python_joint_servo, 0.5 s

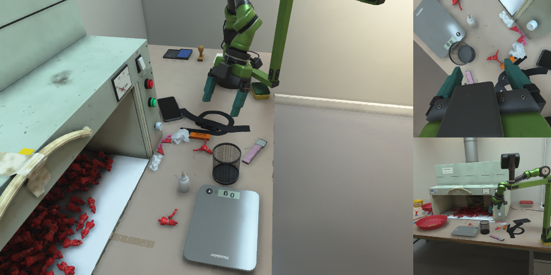R joints -36 24 23 91 -50 64 42, 347 370 200, 40 7 -91, 22 -97 2, 94. Camera 714 863 615, -41 -63 -66, -83 55 -1
arm.servo_j([-0.635, 0.411, 0.402, 1.581, -0.877, 1.115, 0.740])
arm.gripper.move(0.094)

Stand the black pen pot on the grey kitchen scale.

arm.servo_j([-0.555, 0.447, 0.481, 1.658, -0.838, 0.778, 0.576])
